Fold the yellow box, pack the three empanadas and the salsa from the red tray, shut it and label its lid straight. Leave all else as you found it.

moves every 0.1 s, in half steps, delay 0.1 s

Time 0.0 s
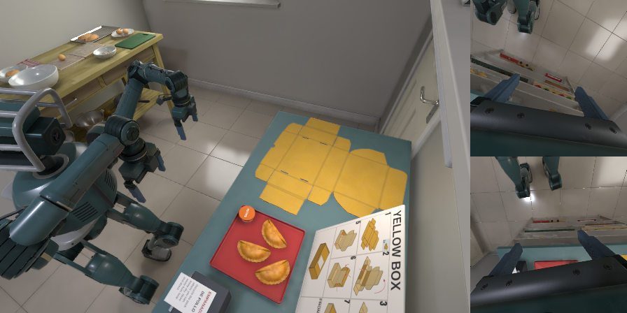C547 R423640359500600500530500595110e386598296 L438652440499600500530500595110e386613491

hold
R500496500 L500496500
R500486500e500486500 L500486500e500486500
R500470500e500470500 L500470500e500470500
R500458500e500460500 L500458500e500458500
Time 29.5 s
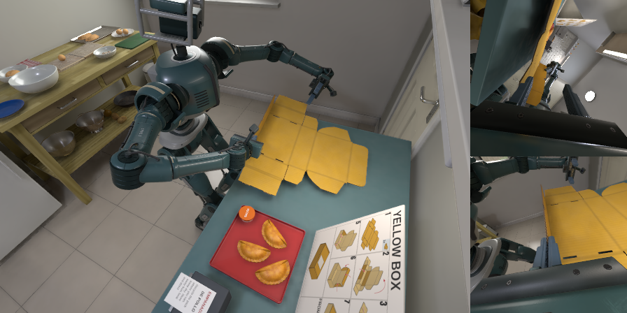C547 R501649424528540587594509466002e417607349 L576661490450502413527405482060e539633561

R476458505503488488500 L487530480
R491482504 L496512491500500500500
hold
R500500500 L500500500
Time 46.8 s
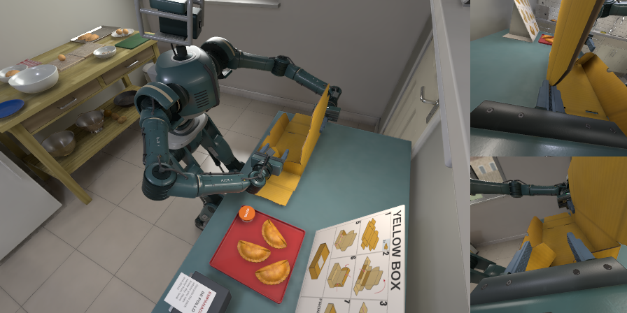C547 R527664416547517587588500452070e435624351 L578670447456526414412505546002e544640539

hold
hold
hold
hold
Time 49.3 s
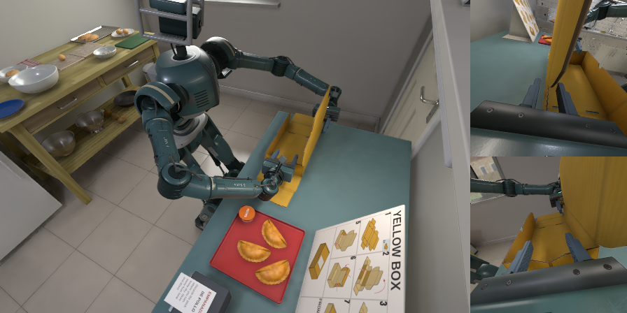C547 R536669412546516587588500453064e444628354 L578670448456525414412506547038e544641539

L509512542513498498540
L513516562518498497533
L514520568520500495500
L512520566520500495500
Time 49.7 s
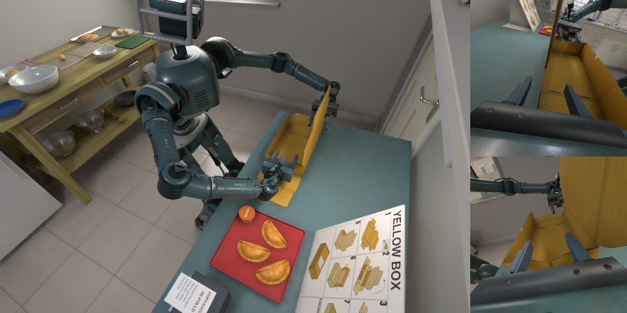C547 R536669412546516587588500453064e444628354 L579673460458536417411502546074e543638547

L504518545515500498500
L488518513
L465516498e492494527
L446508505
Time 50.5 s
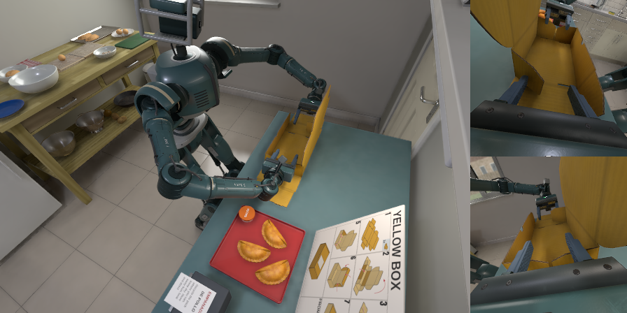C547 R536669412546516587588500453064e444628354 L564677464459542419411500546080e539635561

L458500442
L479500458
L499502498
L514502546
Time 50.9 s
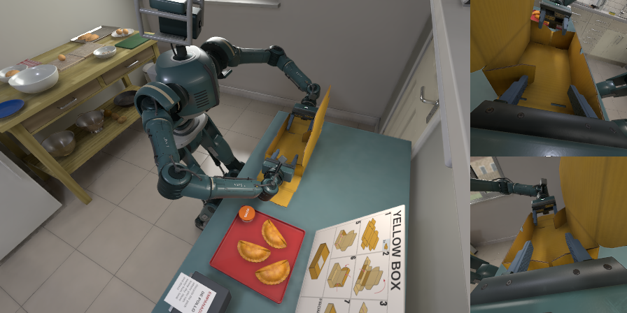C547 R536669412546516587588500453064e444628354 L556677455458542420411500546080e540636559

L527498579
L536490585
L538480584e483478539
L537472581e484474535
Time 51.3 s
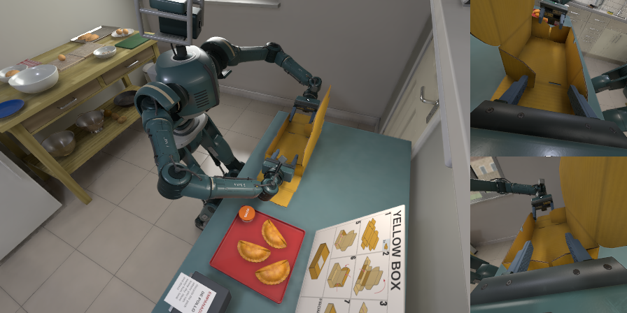C547 R536669412546516587588500453064e444628354 L563675473458542419411500546080e535633568

L521472573
L492482556
L471498529
L461518499
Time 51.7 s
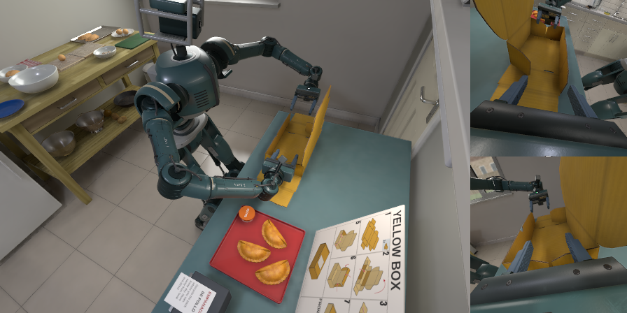C547 R536669412546516587588500453064e444628354 L562670485458542419411500546080e531629576

L465530471
L478530452
L501524444
L532516447
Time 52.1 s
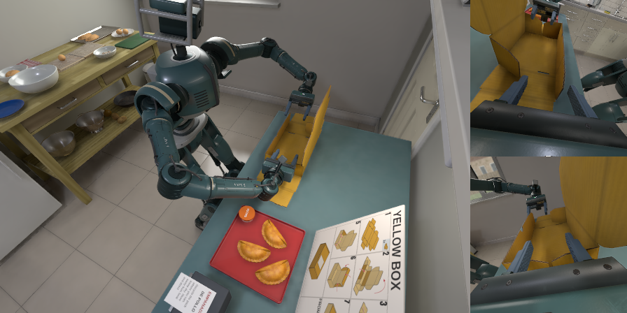C547 R536669412546516587588500453064e444628354 L557676478458542420411500546080e531631575

L543508446
L534502439
L512500437
L491500443e515500469
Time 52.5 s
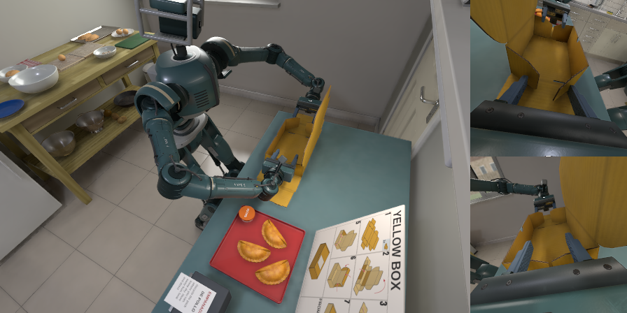C547 R536669412546516587588500453064e444628354 L564677465458542420412500547080e538636561

L486498461
L493500481
hold
hold
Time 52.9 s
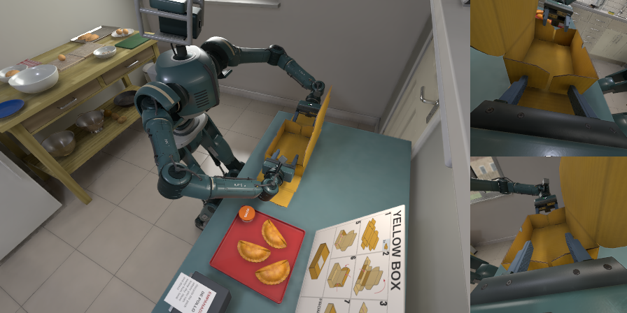C547 R536669412546516587588499453064e444628354 L563677460458542420411500546080e540635559

hold
L488502478500500500507
L478502460500500500514
L471500448
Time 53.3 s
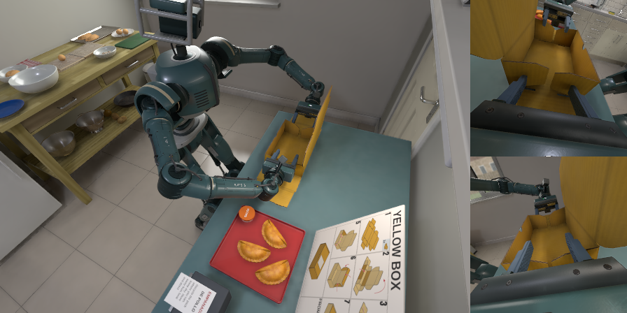C547 R536669412546516587588499453064e444628354 L560677456458542420411500546092e540636557

L469500447
L476502454
L483502466
L491500481
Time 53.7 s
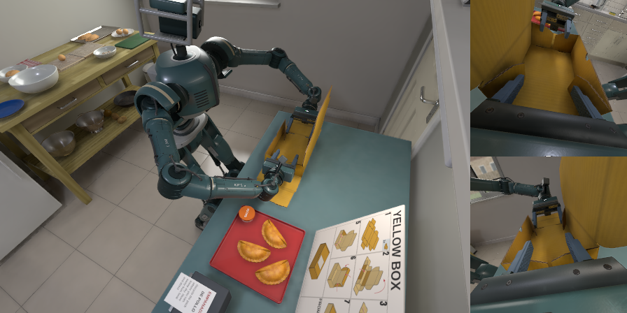C547 R536669412546516587588499453064e444628354 L555677447458542420411500547094e542637553

L498500493
hold
hold
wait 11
L502502499
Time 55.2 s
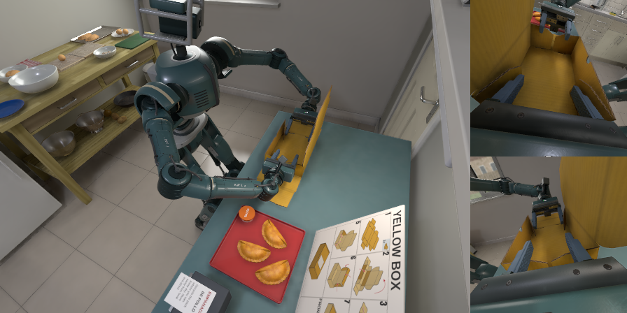C547 R536669412546516587588499453064e444628354 L555677446458542420411500546094e542637552

hold
hold
hold
L509488511502496501500
L519470526508488502490
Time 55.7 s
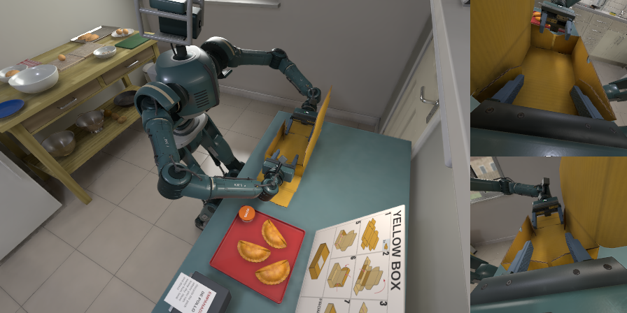C547 R536669412546516587588499453064e444628354 L555677446458543420411499546094e542636553

L534444547518472503490
L543430560527458506460e483420568
L537442546531448509460
L526466524535442510466
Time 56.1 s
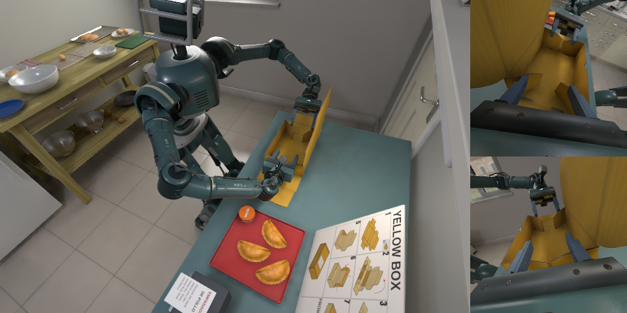C547 R536669412546516587588499453064e444628354 L562665457476553419403491523070e538622565

L519480514535442510500
L516484511535442510500
L514488510535442510500
L514488510537440510500e506424466
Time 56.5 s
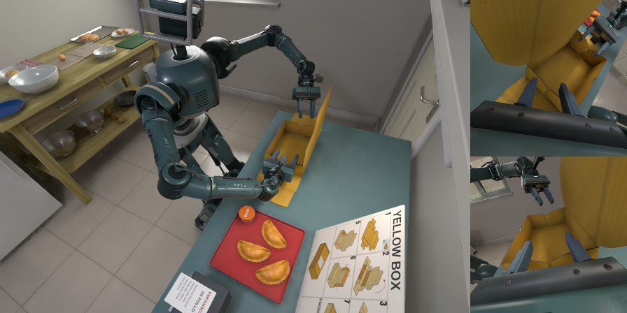C547 R536669412546516587588499453064e444628354 L565660460503572431404483478041e538608566

L513486512540432512500e509418446
L513486514544424513500e511418426
L502510501546422513500e516428394
L492540485544426513500e519450368
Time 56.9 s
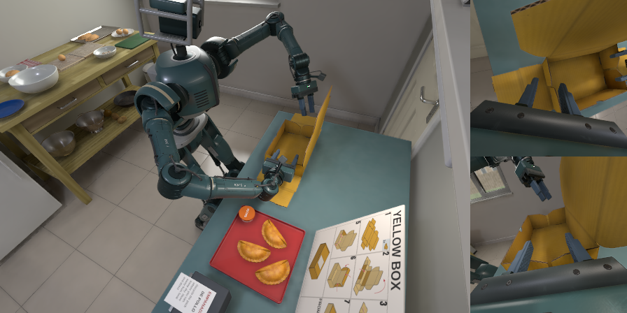C547 R536669412546516587588499453064e444628354 L567658462522590463429489430041e540591550

L490572485529450508500e518490393
L494594492512478503473
L495588496
L494566492500500500460
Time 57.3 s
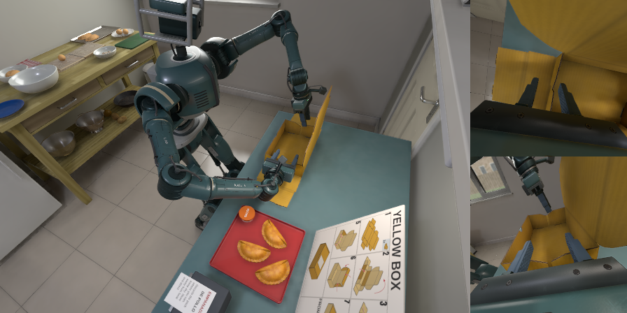C547 R536669412546516587588499453064e444628354 L565674460525596488454500411041e544593534

L495544490
L496532491
L498520493e507522498
L501510496e507524506
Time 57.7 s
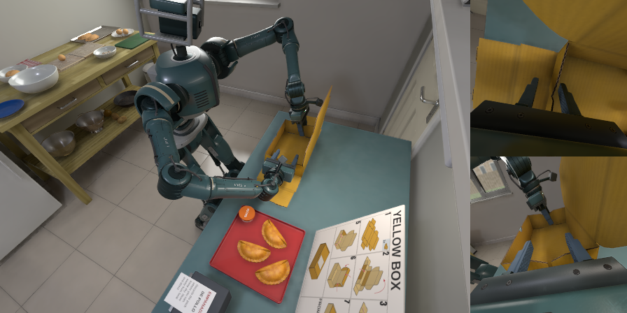C547 R536669412546516587588499453064e444628354 L564683458525596488454501411033e545598531

L502510499
L501514498
L500518500
L501520502
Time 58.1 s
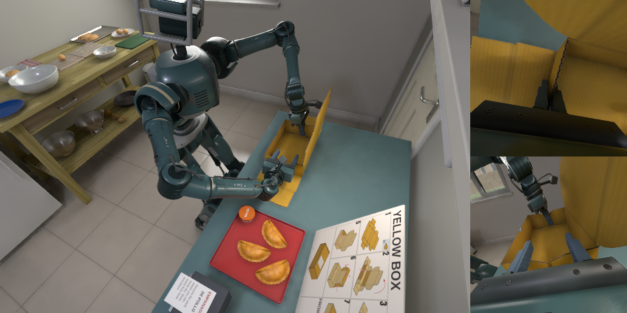C547 R536669412546516587588499453064e444628354 L564684458525596487454500411004e546600531

L503520505502500501500
hold
hold
R495500488498502506460
R487488473501508511460e472474488
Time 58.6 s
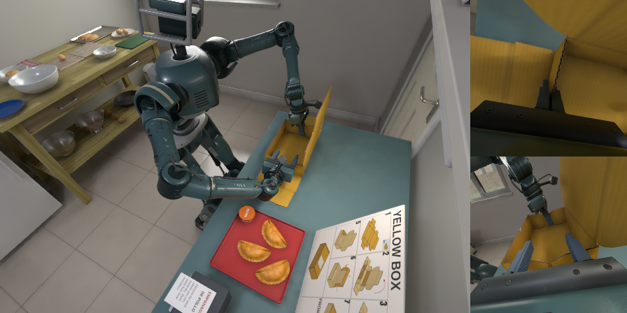C547 R536669412547517587588499453064e443627354 L564684457525596486453499412002e546600532

R474486438506528529460e438458478 L503520505502500501500
R463490410509546548460e412448475 L503520505499500502500
R458498400510556559460e406440481 L503520505496500505500e501508502
R460506407512558560463e415442492 L503520505494500507500e502514515
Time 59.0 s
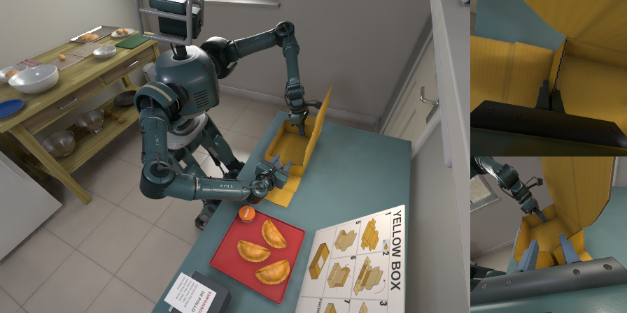C547 R529667397561527574571523433033e427617349 L564684457524596485453498412002e546600533

R463510419513558558500e432444499 L503520505492500506500e503518520
R467514428513554558500e451442505 L503520505492500506500e501516517
R472512440510546551500e469444508 L501520504494498507500
R477510450509540542500e479454508 L501520502496498505500
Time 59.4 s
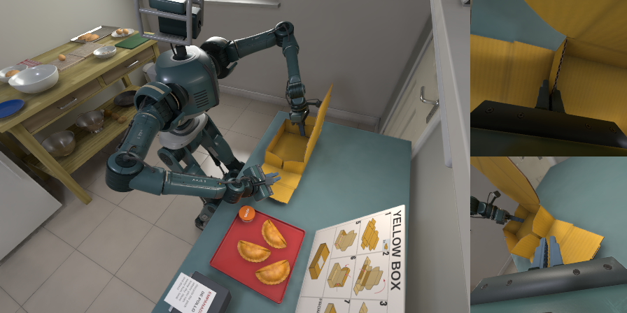C547 R522668382571548552529548417001e417608349 L564684458522595480453492412002e546602536

R477510456508536538500e484474506 L501520502497500503500
R475514457508534538500e482488503 L501520502497500503500
R473522451507538541500e487494502
R470528446506542543500e493494502
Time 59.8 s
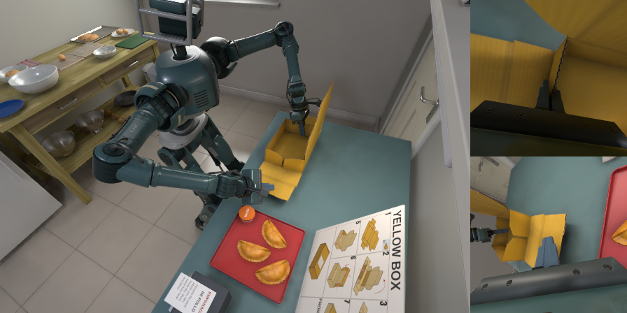C547 R515671371565567535486556418000e411602351 L564684458520595476454488412002e546602538

R479544463505534535500e509504498
R496564491501518519500e524518495
R513560520502506507500e527524493
R523530536507502498510e518524495
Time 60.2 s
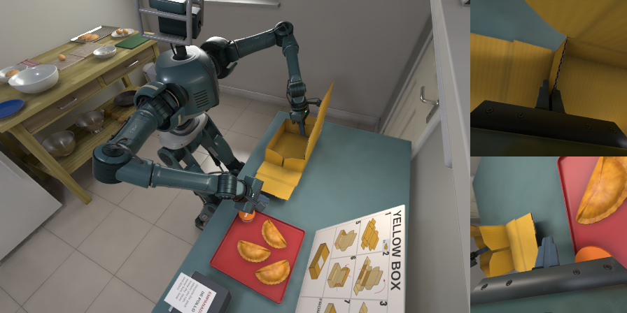C547 R512681366556579524459552425000e415605350 L564684458520595477454488412002e546602538

R525500543517500490509e506530495
R527486545527498485519e495542494
R527480545532500482500e491546495
R528478554532498482526
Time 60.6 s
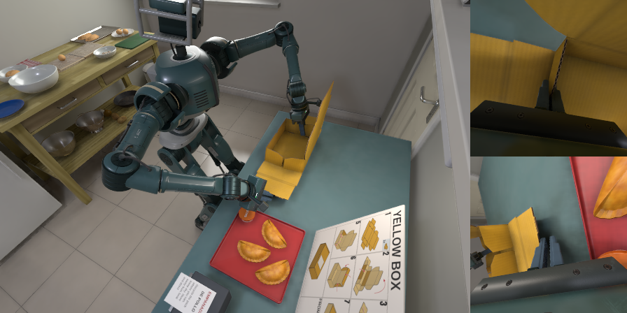C547 R516681372561572532462563432010e415610349 L565684458520595477454489412002e546602538

R527484551532498484500
R529488552530498484519
R531490551527500485500
R529490550525500486504
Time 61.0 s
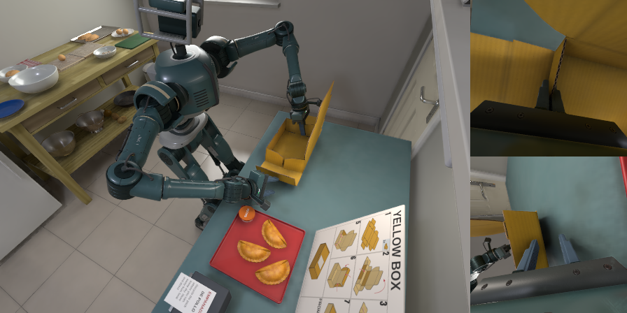C547 R521677382569555548472581448045e415619349 L565684458521595478454490412002e546601537

R525486543515500490500 L496520499501502502500
R519480535507500496500 L498520499506500500500
R518474530 L498520499511500497500
R518480526498498501500 L498520501514502496500
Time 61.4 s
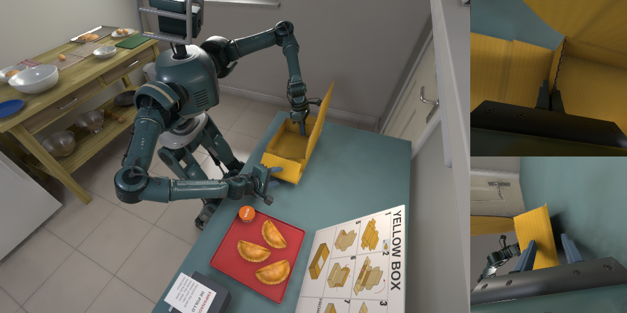C547 R526674391573544553477588459049e417623349 L565684458521595478454490412002e546601537

R518480530495498503500 L498520501514502494500
R522482540495498503500 L498522499514502496500
R525482549493496502500 L498518501514502496500
R526482553493496504500 L494514500
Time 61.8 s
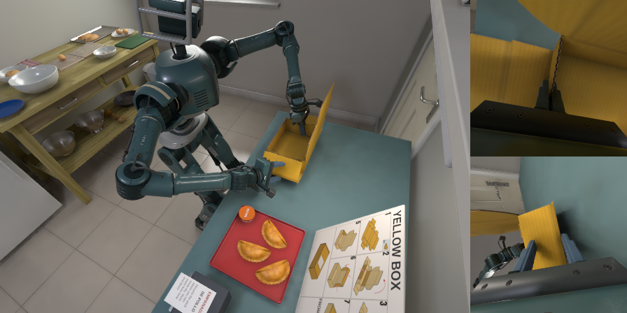C547 R528671394572549550474585455050e423615349 L565684458524596483455495411004e546600535

R529486558488496507500 L491512495
R526500547480498513505 L492506498
R517506534478500512500 L494504498
R511506513480500511500
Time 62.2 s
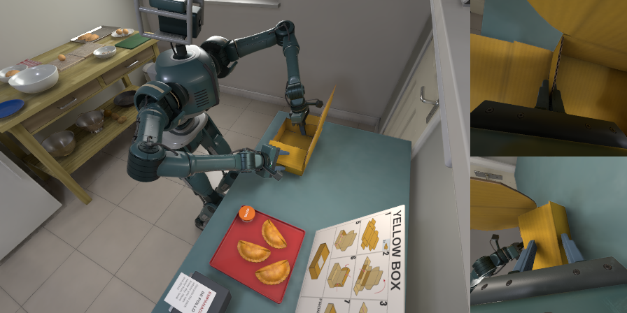C547 R534669405567559545469577444054e440594355 L565684458526596486455499411003e546599533

R503506503485500510500
R504506501485500508500e530460534
R505508504483500510503e525472528
R505508506480500513500e524480524
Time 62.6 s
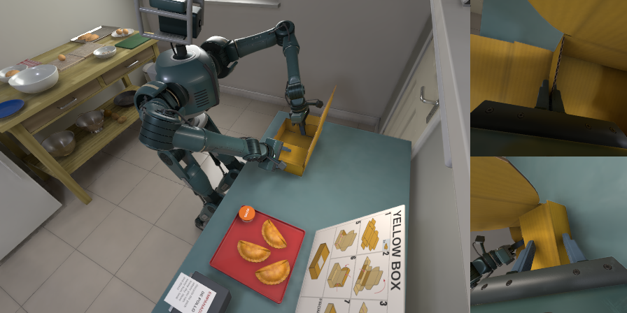C547 R534670406563569537465567435057e447585362 L565684458526596486454499411003e546600533

R505506504476502512500e530474527
R505506504473502513500
R505508504470500516503e536476535
R505512504468500518500e537492531
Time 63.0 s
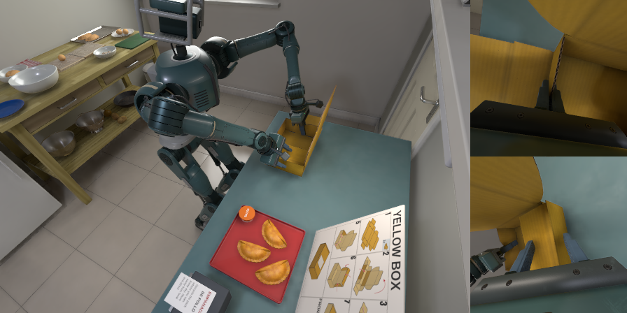C547 R535671407555580523458550424060e454579369 L565684458525596486454499411003e546600533

R505514504466502515497e538502526
R506518502465502515500e541512522
R505520497465502515491e542520520
R504524495467502513500e541524518
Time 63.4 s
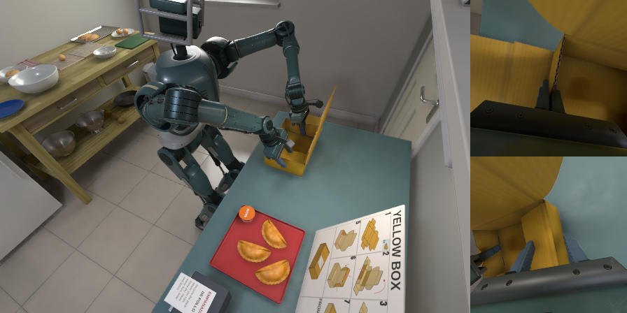C547 R536674408546589500454524415053e462581374 L565684458526596486454499411002e546600533

R505526491472500511495e537524517
R501528490473500513500e537526517
R498530487474500518494e536530519
R495530488476500518500e535534516
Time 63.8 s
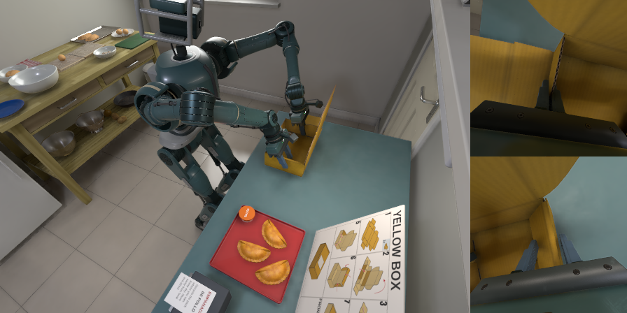C547 R537678406537591481452501412039e470587378 L565684458526596486454499411002e546600533

R493528488479502517487e528534510
R491522487485502515500e521526508
R490518483492500512481
R489518480492502512500
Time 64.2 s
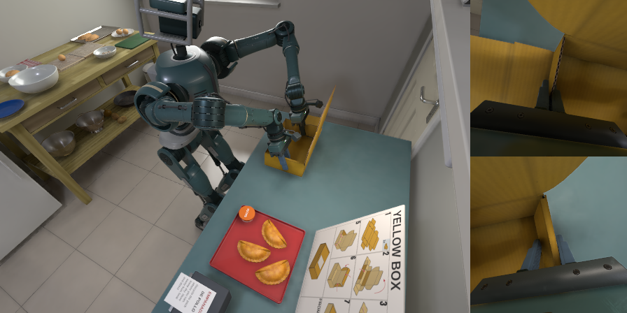C547 R536681405531591472452489413028e472591378 L565684458526596486454499411002e546600533

R487518480
R487518482
R487516482485502516500
hold
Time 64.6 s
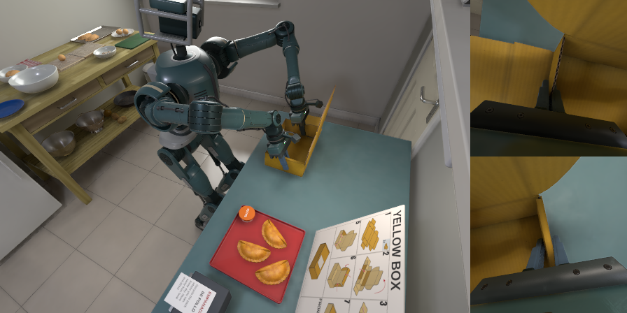C547 R536680404532591474453491412018e471591376 L565684458526596486454499411002e546600533

R488516484487502515493
R488516484487504515504
hold
hold
hold
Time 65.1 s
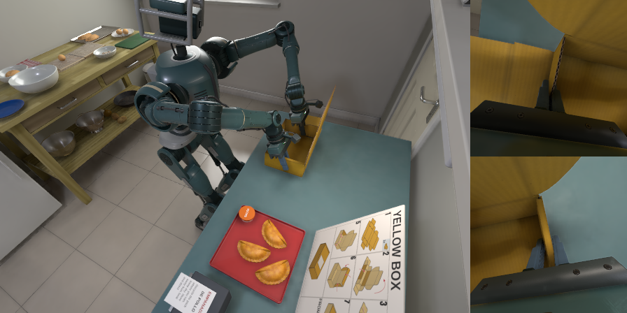C547 R536680404532591473453491412017e471591376 L565684458525596486454499411002e546600532

hold
hold
hold
hold
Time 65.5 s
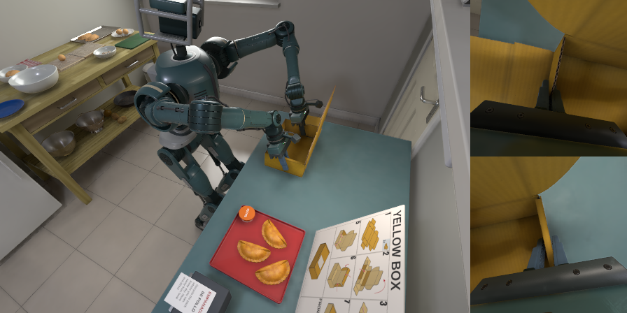C547 R536680404531591473453490412016e471591376 L564684458526596486454499411002e546600532

R498514487487500502509e511512505 L498502501503500503509
R504512485484498491500e506522495 L498500501
R506516485480498482500e510520501
R504522487478498477500e512522501 L500498500
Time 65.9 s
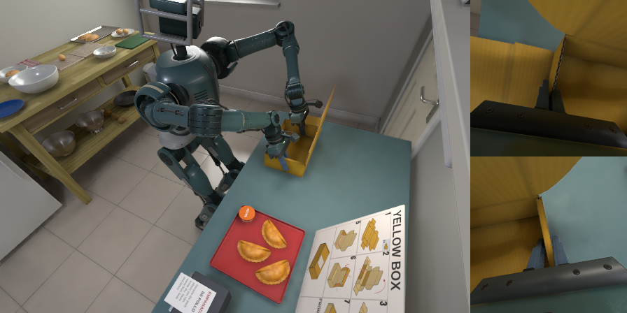C547 R536680403537587468454487412017e471593375 L564684458525596486454499411003e546600533

R501530490480498484500e516532502
R498538491486500492500e516536502
R496546493489502495509
R496554493488502497500
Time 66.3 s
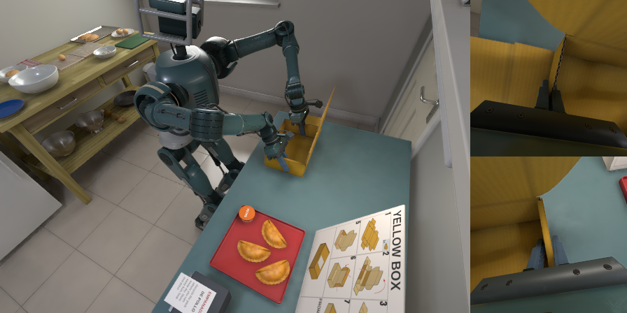C547 R536681402544581462454484413017e471596374 L564684458525596486454499411003e546600532

R496554493
R496554493492502498500
hold
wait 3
R497536497502502492510 L502500499502502501521
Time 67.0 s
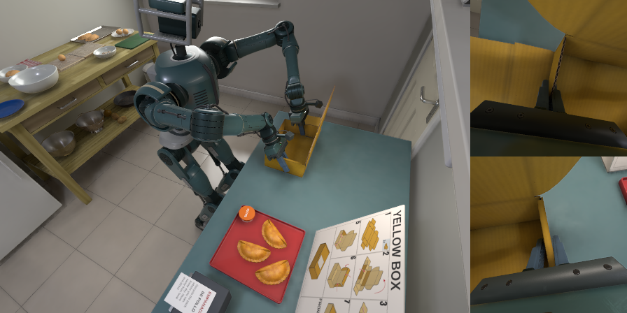C547 R537681402544581461455483412018e472597375 L564684458525596486454499411003e546600532

R500518500512502487500
R502500501515502484500 L502498499502500501500
R502484501514502481472 L500494500
R504484501509500484500 L499480502
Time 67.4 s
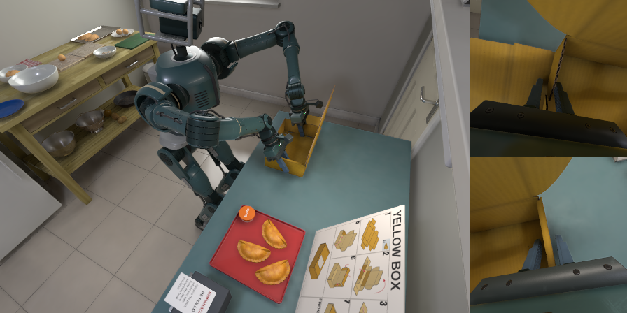C547 R537680403549582471453497412022e467598370 L564683458525596487454500411024e546600533

R502492501 L499462504500498500500
R500500500501500496500 L500430508500496500500
R501502498503500497500 L501408517498496501476
R499502498506500495500 L517422542482496505500
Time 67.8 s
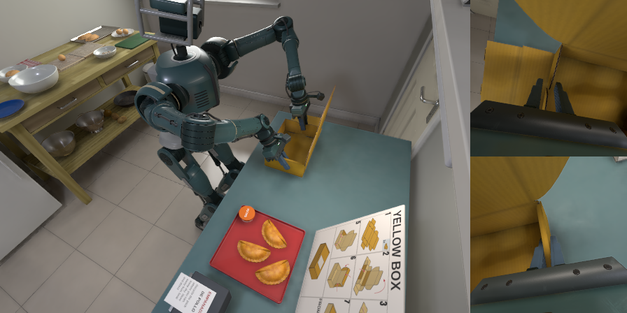C547 R537679403552581473453501412009e465598368 L564672459525596487455499411024e545596535

R499500498508500494500 L533454572466496509500e470514633
R499502498508500494500 L544484592457498511500
R499500498508500494500 L548500595455498510500
R499502498508500494500 L548516595461498512500
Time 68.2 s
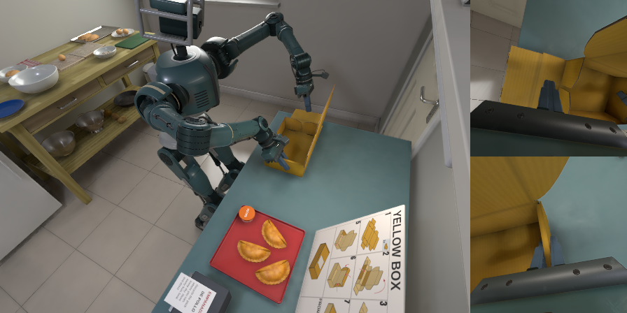C547 R536679402555581478453507412009e463599366 L571663475520591463458474413000e538598561

R501502498507500496500 L548528595468500511500
L545546590474500511500
L540560578481500509500
L519570541490500505500
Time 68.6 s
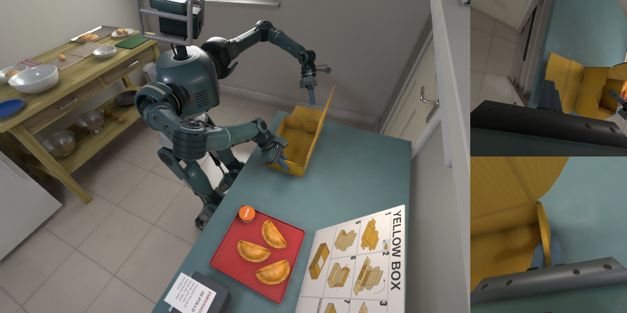C547 R536679402556581481453512413009e460600364 L581670495514581443462451422000e527612581

L500568500
L484544470495502503500
L479516458488502505510e513498485
Re501494502 L476494454480500511509
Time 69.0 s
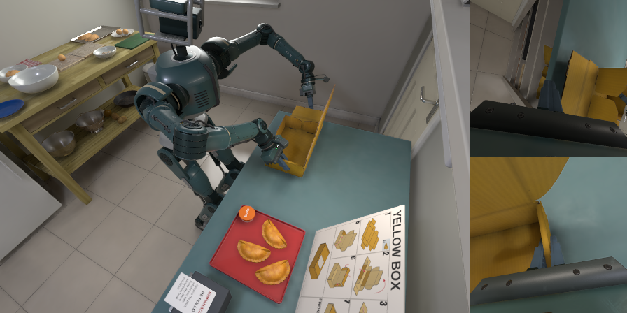C547 R536679402556581481453512412009e460600364 L581681495511578438463446425000e527616581

L476482454473500515519
L471480450468502518500
L469480447466502517524
L472484446468500516500
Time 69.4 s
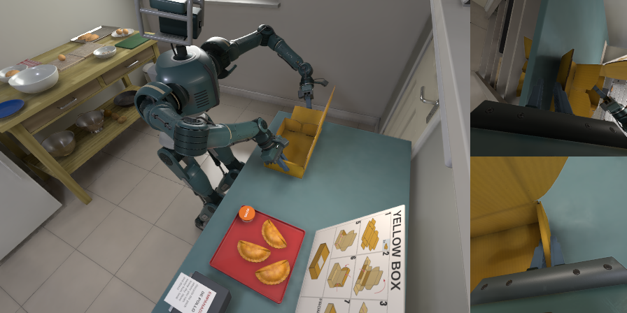C547 R536679401554581478453508412009e461598365 L576677485503562422471426440030e528618580

L470488444468502516518
L472492446473502515500
L473490451478500510504
R504500507501498498500 L477482458488500507500
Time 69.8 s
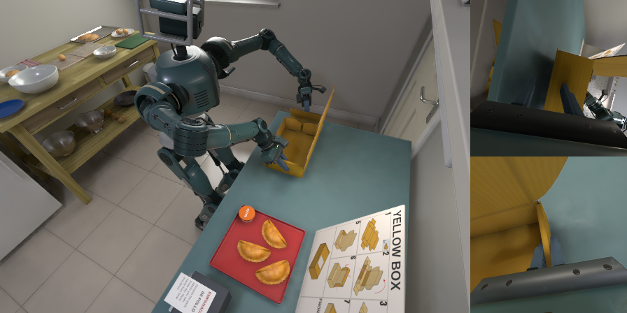C547 R536679401555581479453509412009e461599365 L571674474499545411478413456049e530623578

R504500507496498501500 L481478465
R505500510493500502500 L485478471501502498500
R505500510493498502500 L487482473503502497500
R504500507493498502500 L485484473507500496500
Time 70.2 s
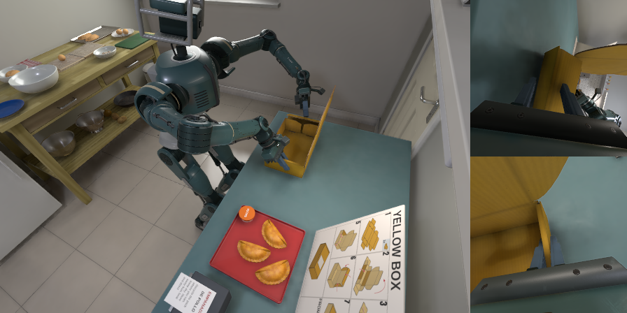C547 R537679402553581475452504412009e463598367 L568670469498544410479412457049e531622577

R503500505493500502500 L487486473509500496503
L485486471510500495500
L484490468512500493500
L483494464520500489500
